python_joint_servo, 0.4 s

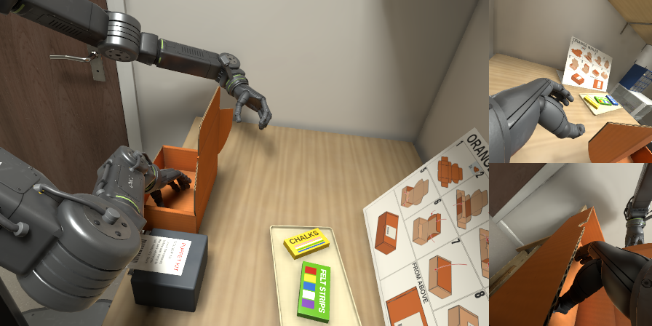R joints 52 23 -105 102 4 -49 38, 397 47 863, 36 -10 -93, 35 94 3, 81, tips 12 -9 102, 17 85 105, 3 90 105, -10 90 102, -23 88 86. L joints 49 26 -40 33 122 -71 -26, 606 181 995, -32 -86 -41, -94 34 0, 45, tips 12 -10 104, 17 -68 105, 4 -68 105, -10 -69 102, -23 -71 92. Torso joints 864. Base. Camera 394 -565 1442, 21 77 -60, 97 -21 7
right.servo_j([0.904, 0.394, -1.835, 1.786, 0.063, -0.849, 0.657])
right.gripper.move(0.081)
right.move_thumb(0.012, -0.009, 0.102)
right.move_index(0.017, 0.085, 0.105)
right.move_middle(0.003, 0.090, 0.105)
right.move_ring(-0.010, 0.090, 0.102)
right.move_little(-0.023, 0.088, 0.086)
left.servo_j([0.861, 0.460, -0.692, 0.569, 2.135, -1.231, -0.452])
left.gripper.move(0.045)
left.move_thumb(0.012, -0.010, 0.104)
left.move_index(0.017, -0.068, 0.105)
left.move_middle(0.004, -0.068, 0.105)
left.move_ring(-0.010, -0.069, 0.102)
left.move_little(-0.023, -0.071, 0.092)
torso.move(0.864)
base.move(0.000, 0.000, 0.000)

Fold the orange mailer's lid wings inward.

right.servo_j([0.900, 0.386, -1.843, 1.762, 0.071, -0.843, 0.652])
right.gripper.move(0.069)
right.move_thumb(0.016, -0.006, 0.103)
right.move_index(0.021, 0.075, 0.107)
right.move_middle(0.003, 0.089, 0.105)
right.move_ring(-0.010, 0.089, 0.102)
left.servo_j([0.764, 0.498, -0.680, 0.772, 2.140, -1.146, -0.370])
left.move_ring(-0.011, -0.068, 0.102)
left.move_little(-0.023, -0.070, 0.091)
